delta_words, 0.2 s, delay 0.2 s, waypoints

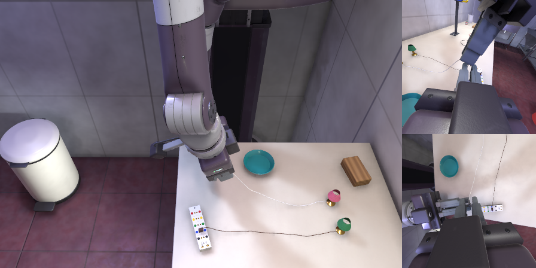R 41 570 397, 27 94 20, 26 13 -96, 17. L 32 602 412, 24 19 -95, -97 -1 -25, 9. Camera 703, 0 76 65, 100 1 0

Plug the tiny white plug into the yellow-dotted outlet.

R right 2 down 3 away 1 cw 1 L right 0 tipaway 0 close 9
